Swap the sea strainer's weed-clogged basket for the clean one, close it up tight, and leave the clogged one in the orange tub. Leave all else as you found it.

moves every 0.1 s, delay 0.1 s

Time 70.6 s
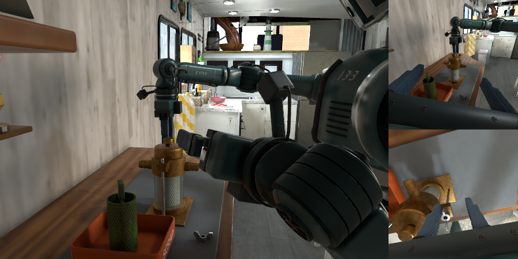C511 R483553472500600500518500598046e552507501 L509526355473507596593526524110e575578297

R534500505
R537501489
R520500472
R492500468
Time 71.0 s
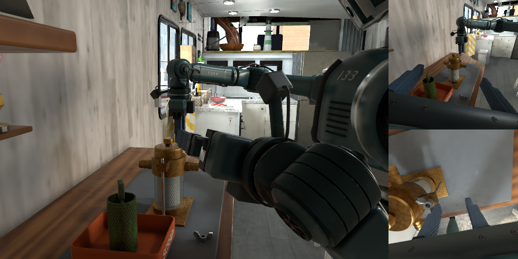C511 R494553474500600500519500598046e560507509 L509526355473507596593526524110e575578297

R469500481
R462500500
R472500517
R489501524
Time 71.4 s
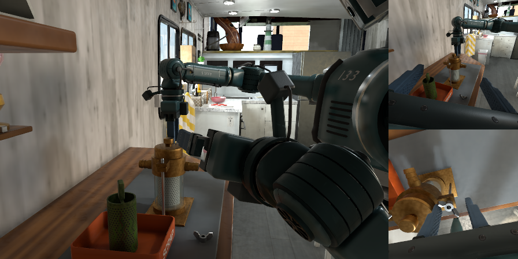C511 R486553467501600500518500598046e552507501 L510526355473507596593526525110e575578297

R505501525
R519500519
R535500506
R537500489
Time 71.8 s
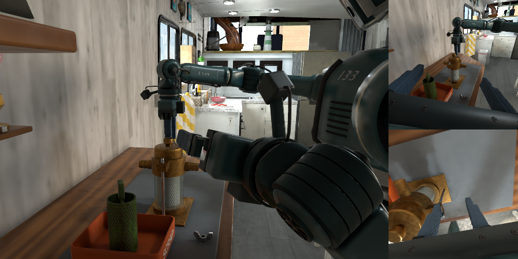C511 R486553476500600500518500598046e555507505 L509526355473507596593526525110e575578297

R519500472
R493500468
R469500481
R463500500
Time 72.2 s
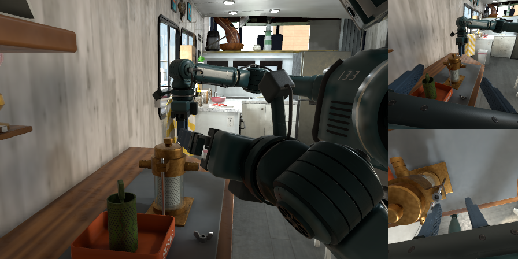C511 R494553468500600500519500598046e557508506 L510526355473507596593526524110e575578297

R472500516
R489501525
R505501526
R519500519
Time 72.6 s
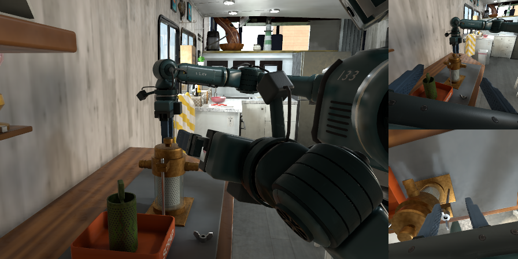C511 R483553472501600500518500598046e552507501 L509526355473507596593526525110e575578297

R535500505e525499526
R537500488e521498520
R519500472
R492500468
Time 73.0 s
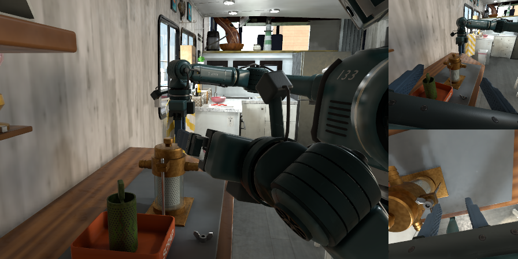C511 R495553474499600500519500598046e560507509 L509526355473507596593526524110e575578297

R469500481
R463501500
R473501516
R489501524
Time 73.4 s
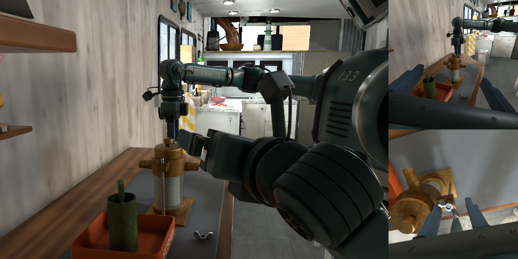C511 R486553467500600500518500598046e552507501 L510526355473507596593526525110e575578297

R505500525
R519500519
R535500506
R537500489
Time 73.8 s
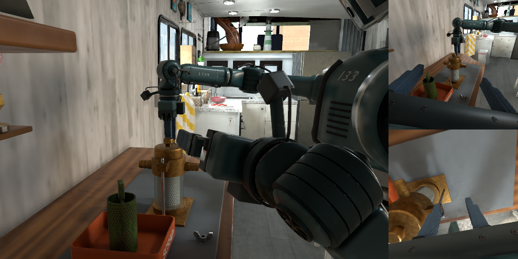C511 R486554476500600500518500598046e555507505 L509526355473507596593526525110e575578297

R519500472
R492500468
R469500482
R468500495500499500489
